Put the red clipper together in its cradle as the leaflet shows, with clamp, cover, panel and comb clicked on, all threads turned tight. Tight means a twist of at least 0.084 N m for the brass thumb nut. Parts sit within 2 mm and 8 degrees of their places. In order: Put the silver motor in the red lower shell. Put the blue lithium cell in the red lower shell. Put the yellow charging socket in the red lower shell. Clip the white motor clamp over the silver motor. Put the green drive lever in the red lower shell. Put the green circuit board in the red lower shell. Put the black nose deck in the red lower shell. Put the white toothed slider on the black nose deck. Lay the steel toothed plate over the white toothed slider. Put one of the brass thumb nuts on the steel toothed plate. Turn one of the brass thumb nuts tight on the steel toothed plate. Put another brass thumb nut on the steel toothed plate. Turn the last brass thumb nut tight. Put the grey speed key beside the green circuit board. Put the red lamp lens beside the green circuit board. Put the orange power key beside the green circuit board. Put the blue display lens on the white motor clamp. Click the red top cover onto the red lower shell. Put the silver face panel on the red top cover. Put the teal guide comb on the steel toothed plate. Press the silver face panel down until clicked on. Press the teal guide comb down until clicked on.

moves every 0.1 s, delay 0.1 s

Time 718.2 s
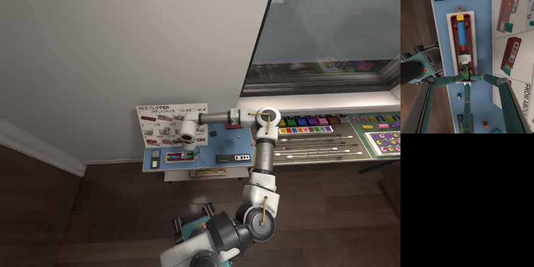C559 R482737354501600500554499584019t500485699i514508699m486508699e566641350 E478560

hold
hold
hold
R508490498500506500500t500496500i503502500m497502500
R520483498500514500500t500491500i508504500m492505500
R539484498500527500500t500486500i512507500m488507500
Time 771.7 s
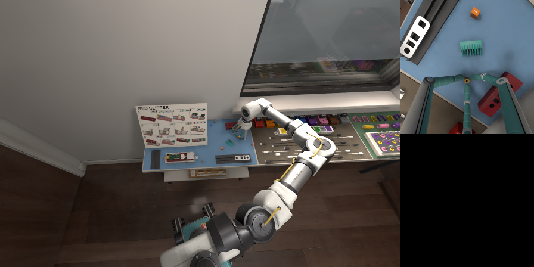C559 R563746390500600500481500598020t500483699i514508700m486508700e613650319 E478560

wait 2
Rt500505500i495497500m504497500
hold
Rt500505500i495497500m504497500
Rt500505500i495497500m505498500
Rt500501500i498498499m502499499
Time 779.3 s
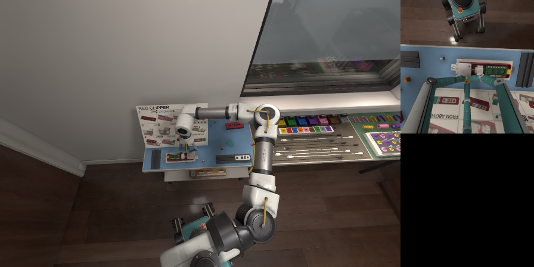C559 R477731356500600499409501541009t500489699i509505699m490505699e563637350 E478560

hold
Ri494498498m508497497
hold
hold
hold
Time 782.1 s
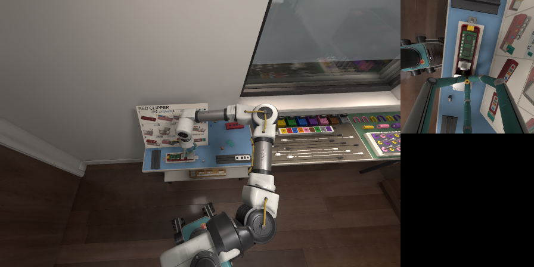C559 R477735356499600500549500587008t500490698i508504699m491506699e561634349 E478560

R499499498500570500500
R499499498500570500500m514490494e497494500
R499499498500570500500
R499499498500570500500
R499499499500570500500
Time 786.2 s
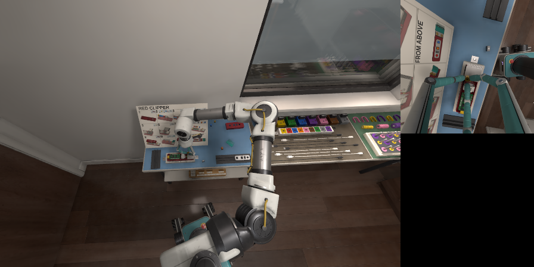C559 R476734356501600500485500401015t500486699i512507699m488507699e559631349 E478560

R500499499500434500500e505509501
R500499498500434500500
R499499498500434500500
R499499499500434500500e505505500
R499499499500434501500
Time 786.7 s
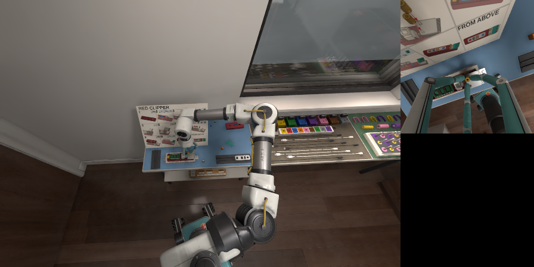C559 R477734356501600500580500440016t500486699i512507699m488507699e561635350 E478560

R500499499500434500500
R500499498500435500500
R500499499501435500500e505505500
R500499499500434501500
R500498499500434500500
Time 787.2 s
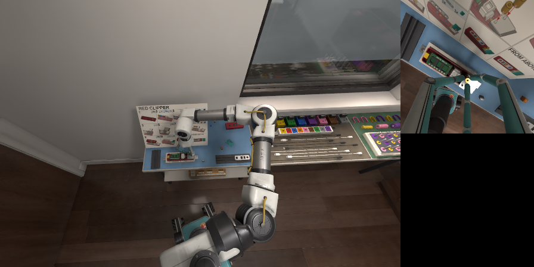C559 R477734356500600501595500532016t500486699i512507699m488507699e562637350 E478560

R500498499500434500500
R499499499500434500500e504504500
R499499498500434500500
R499499499500434500500
R499499499500434500500
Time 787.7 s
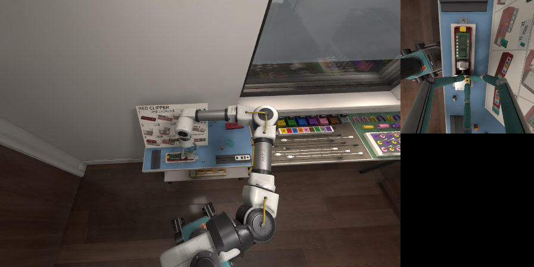C559 R477734356499600500535500594016t500486699i512507699m488507699e563638350 E478560

R500499499500434500500e504505500
R500499499500434500500
R500500499500434500500
R499502499500434500500
R499504499500434500500e500507501
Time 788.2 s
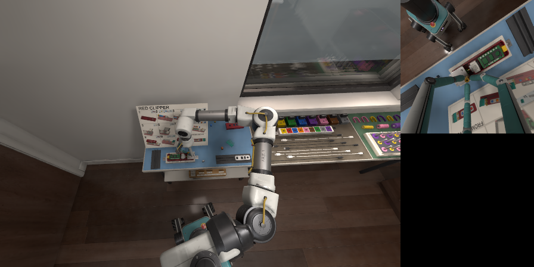C559 R477734356500600499442500581016t500486699i512507699m488507699e563641350 E478560

R499503499500446500500t500503500i496498500m503498500e502503500
R500502498500467500500
R500500498500485500500t500504500i496498500
Rt500498500i496497500m499500500
Rt500501500i498498499m503498499
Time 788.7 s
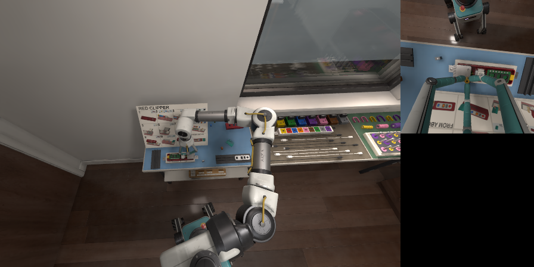C559 R477735356500600499406500535011t500488699i509506700m489506699e563642351 E478560

R499499499t500505498i493495497m508495497
Rt500508498i491495496m510495497
Rt500506498i493496497m508496497
Rt500506498i491495497m509496497
R499500499
hold
Ri492495496
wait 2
R500500499500522500500
R500500499500544500500t500507498i491495497m510496496
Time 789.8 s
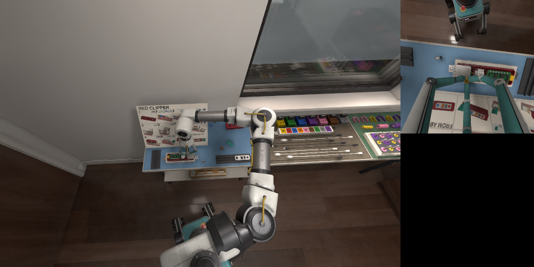C559 R476736356500600499406500535009t500489699i508504699m490505699e563643351 E478560

R500499499500560500500t500508497i490495496m512494495e503497499
R500499499500564500500t500509497i487495495m512492495
R499499498500565500500i485496495m511491495
R499499498500566500500
R500499498500566500500m511490495e499498500
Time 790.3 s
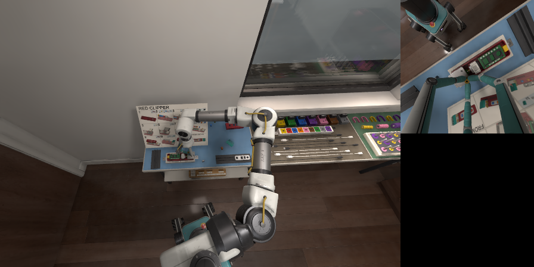C559 R477736356499600499459500591008t500490698i508503699m491507699e563641351 E478560

R500499499500566499500
R500499499500566499500
R499499499500566500500e501496499
R499499498500566500500i486497495m512491495
R499499498500566500500
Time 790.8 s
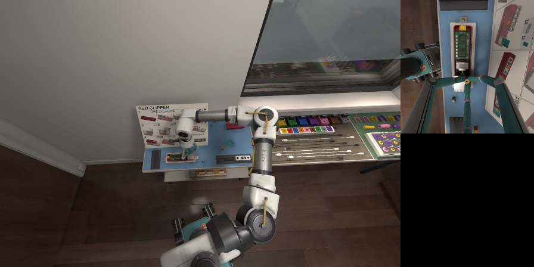C559 R477734355499600500553500585007t500490698i508504699m491506699e563639349 E478560

R499500498500566500500e498497500
R499500498500566500500
R499499498500566500500
R499499498500566499500e498495499
R499499498500566499500
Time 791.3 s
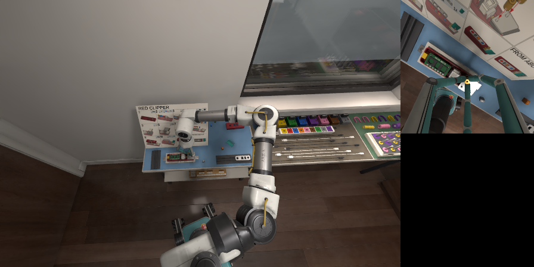C559 R477734355499600500600501504008t500490698i508504699m491506699e562637349 E478560

R499499498500566499500i485497495m512490495
R499500498500566500500t500506498i487498495m510491495e498497500
R499500499500566500500t500507498i486498496m511490495
R499499499501566500500i485498495m512490495
R499499499501566500500i484497495e499493499
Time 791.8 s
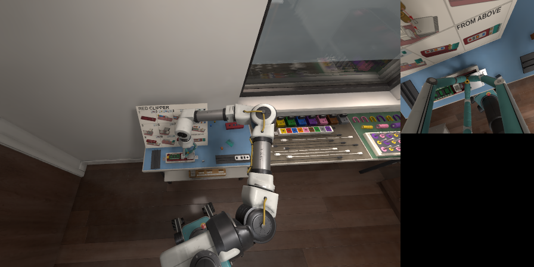C559 R477736356500600500559500419008t500490698i508505699m491506699e560635350 E478560

R499499499500566500500i484496494m512490494
R499499499500566500500
R498499499500566500500
R498499499500566500500i486497495
R498499499500566500500
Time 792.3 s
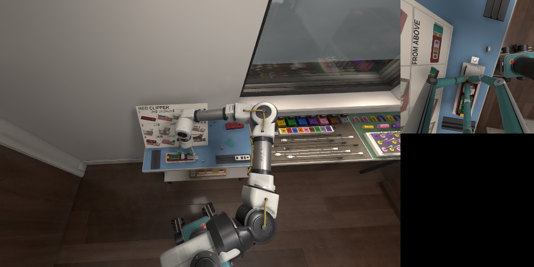C559 R477735356501600500457500410008t500490699i508505699m490505699e559632349 E478560

R499499499500566500500e499491498
R499499500500566500500
R499499500500563500500t501508497i485496495m513492495
R499499499500544500500
R499499500500523500500
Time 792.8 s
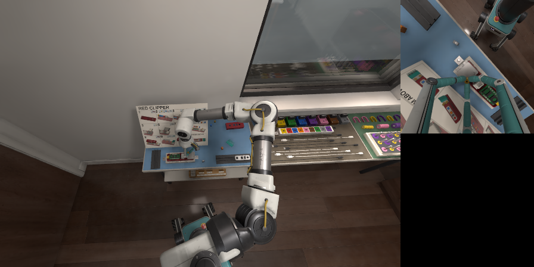C559 R477735356500600499403500475008t500490699i507505699m490505699e558629349 E478560

R499499499500508500500
hold
hold
hold
Rt500504499i493498498m507496498
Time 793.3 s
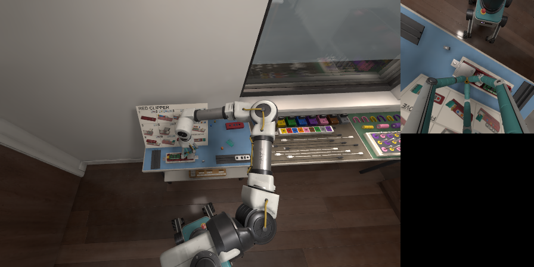C559 R477735356500600499400500496008t500490698i507505699m490506699e558629349 E478560

Rt500499500i500500501m501500500
Ri501501500m499500500
Rt500498500i501501500m498501500
Ri500501499
hold
R500498499500488500500m501500500
R500496499500468500500
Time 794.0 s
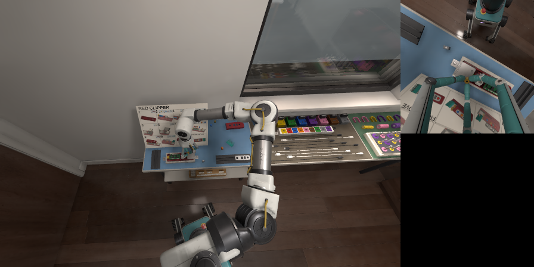C559 R477735356500600499400500495013t500487699i509506699m488507699e559629349 E478560

R500494499500449500500e502503500
R499494499501439500500t500501500
R499495499501435500500
R499496499500434500500
R500497499500434500500
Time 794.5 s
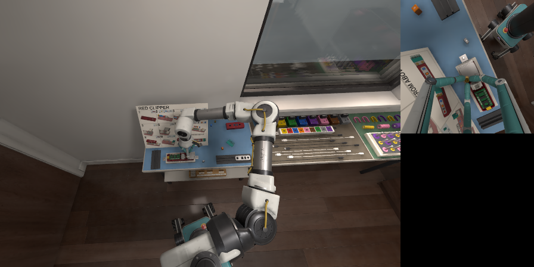C559 R477733355500600500425500433012t500488699i509507699m489507699e560629348 E478560

R500499498500434500500i502500500e504508502
R500499498500434500500t500499500i503501500m499500500
R499499498501434500500t500498500
R499499498500434500500e502507501
R500499499500434500500
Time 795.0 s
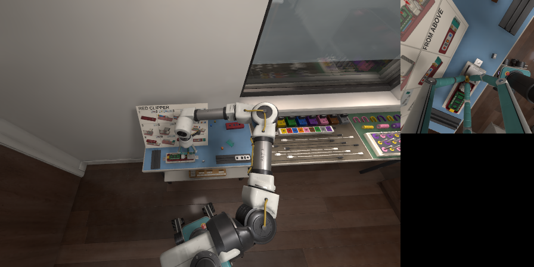C559 R477733356501600500523500403015t500487699i512507699m488507699e561634350 E478560

R500499499500434500500t500499501i501500501
R499499499500434500500e506505500
R499499499500434500500
R499498499500434501500
R500499499500434501500
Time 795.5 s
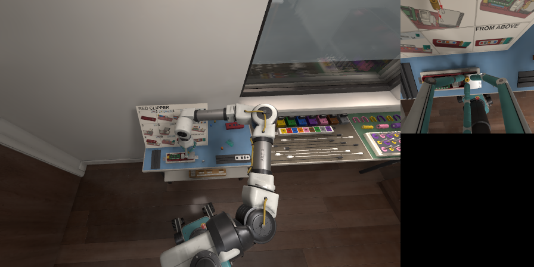C559 R477734356500600500594500465016t500485700i513508700m488507699e561636350 E478560

R500499499500434500500e506506500
R500500499501434500500
R499499498501434500500
R499499498500434500500e504505500
R500499499500435500500
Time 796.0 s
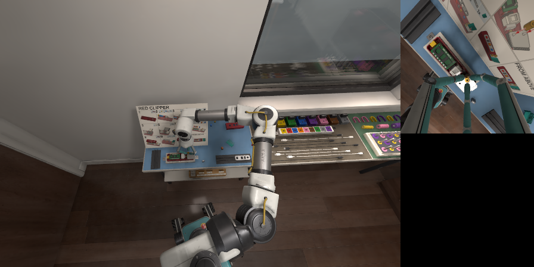C559 R477734356500600501586500551016t500485700i513508700m488507699e563638350 E478560

R499498499500435500500
R499499499500434500500e504505500
R500499499500434500500
R500499499500434500500
R500499499500434500500
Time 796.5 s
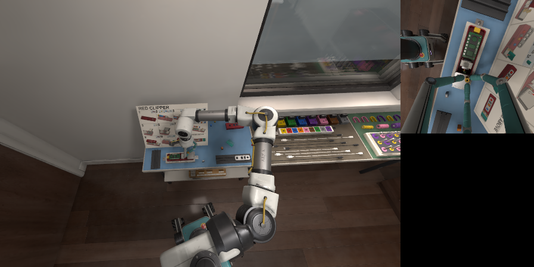C559 R477734356499600500497500600016t500485700i513508700m488507699e563641350 E478560

R499500499500434500500e502503500
R499502499500434500500
R499504499500434500500
R499504499500446500500t500506500i495497500m504498501
R500502499500467500500
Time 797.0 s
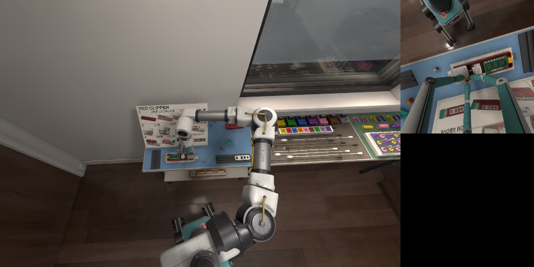C559 R476735356500600499416500553016t500485700i513508700m488507699e563643351 E478560

Rt500506500i495497500m504498500
Rt500502499i498499499
R499499499500499500500t500506497i493495496m508495496
Rt500510496i488492494m513492494
Rt500512495i485491493m516491493
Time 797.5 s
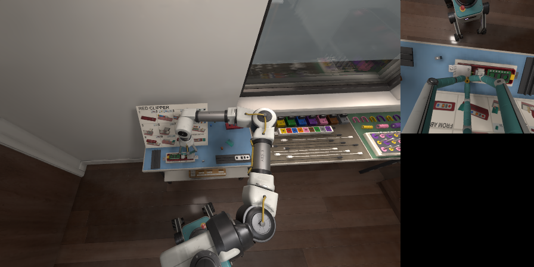C559 R477736356500600499407500536009t500489700i509506699m491505700e563644351 E478560

Rt500512496i486491494m515491494
R499499498m514491494
hold
R499500498
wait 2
R500499499500521500500
R500499499500543500500e502497499
R500499499500559500500
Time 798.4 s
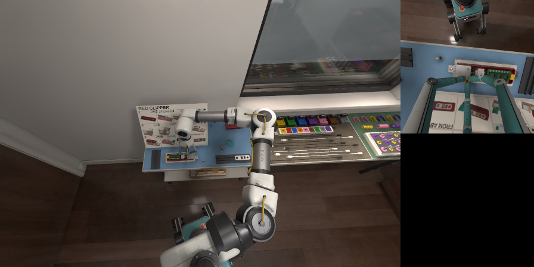C559 R476736356500600499412500547007t500490699i508505699m492506699e563644351 E478560

R499499499500564499500
R499500498500566499500t500508497i491493496m509492496
R499500499500566500500e500497500
R499499498501566500500t500510497i490493496m510491495
R499499498501566500500t500511496i488492495m512491494
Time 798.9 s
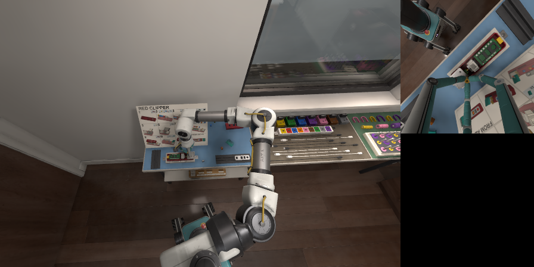C559 R476736356499600499477501597008t500489699i508505699m491505699e563642351 E478560

R499499498500566500500t500512496i487491495m514490494
R499499499500566500500e501495499
R499499499500566500500
R499499499500566500500
R499500498500566500500
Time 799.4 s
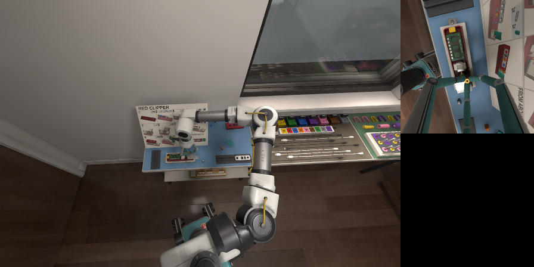C559 R477735356499600500575500566008t500490699i508505699m491505699e562639350 E478560

R499499499500566500500e498498500
R499499499500566500500
R499499499500566499500
R499499499500566500500m515491494e499494499
R499500499500566500500
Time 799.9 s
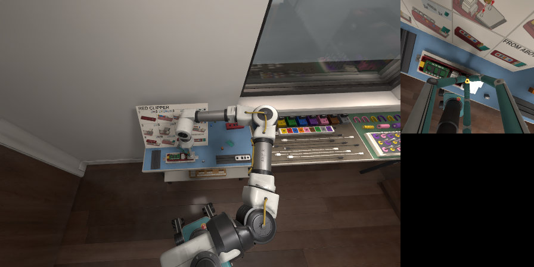C559 R477735356500600500599500484008t500490699i509505700m491504699e562637350 E478560

R499499499500566500500
R500500499500566499500
R500500499500566499500e497496500
R500500499500566499500
R500499499500566500500i485492493m514492494
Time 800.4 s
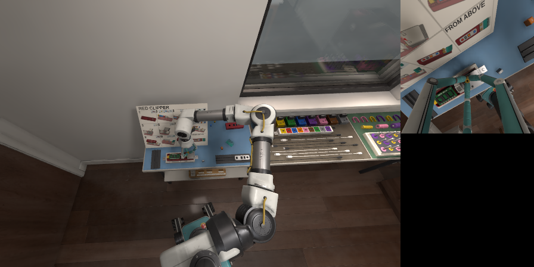C559 R476736356501600500533500406007t500490699i510505700m492505699e560636350 E478560

R500499499500566500500
R500499499500566500500e500494499
R500499499500566499500
R499499499500566499500
R499500498500566500500
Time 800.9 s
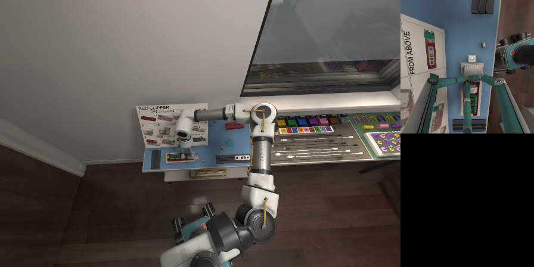C559 R477736356501600499440500420007t500490699i510505699m492505699e559633350 E478560

R500499499500566500500
R500499499500563500500
R500499499500545500500
Ri484493494m513491495e498495499
hold
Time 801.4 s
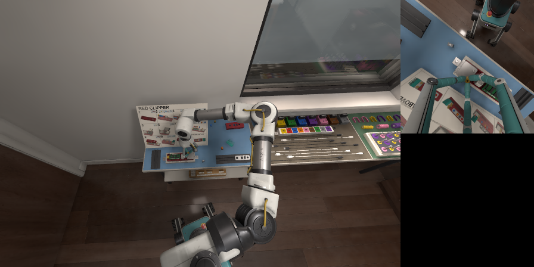C559 R477736356500600499400500492007t500490699i510505699m492505699e559631349 E478560

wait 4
R499500499
hold
hold
Rt500505498i491496497m506496497
Rt500501500i500500501m500500501
Rt500499500i501501500m499501500
Rt500499500i501501500m499501500
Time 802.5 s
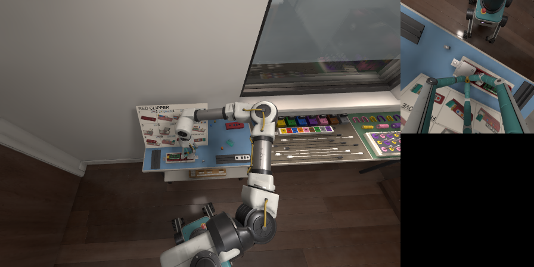C559 R477736356500600499400500495011t500489699i511506700m491506700e559631349 E478560

R500500498t500498499i501501499m498501499
Rt500498500i502501500
hold
Ri501501500m498501500
R499498499500489500500
R499495499500468500500i499500500
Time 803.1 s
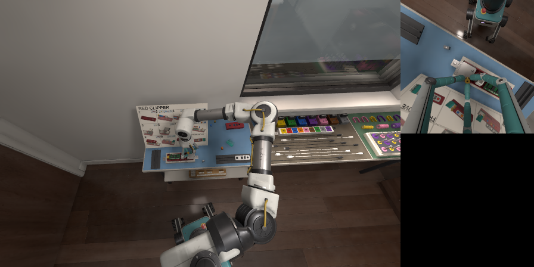C559 R477736356500600499400500493016t500486699i513507700m488507699e559631349 E478560

R499494499500449500500e502502500
R500493499501439500500t500499500
R499495499501435500500
R499496498501434500500
R500498498500434500500
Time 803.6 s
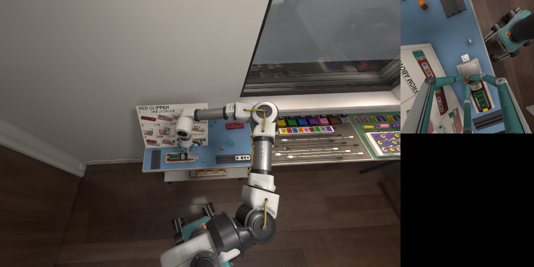C559 R477734356500600500440500420016t500485699i512507700m488508699e560632349 E478560

R500499498500434500500e502506501
R500499498500434500500
R499499499500434500500
R499499499500434500500
R499499499501434500500
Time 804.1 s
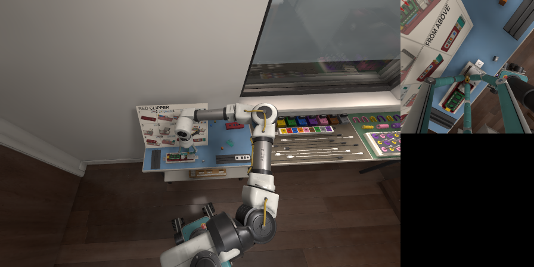C559 R477734356501600500523500403016t500485699i512507700m488508699e561634350 E478560

R500499499501434500500e505505500
R500499498500434500500
R500499499500434500500
R500499499500434500500e503505500
R500499499500434500500
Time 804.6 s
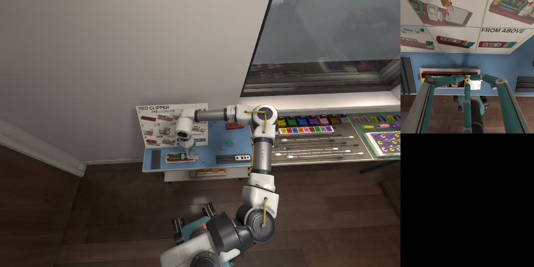C559 R477734356500600501597500475016t500485699i512507700m488508699e562637350 E478560

R499498498500434500500
R499499498500434500500
R499499499500434501500e504506500
R500499499500434500500
R500499499500434500500
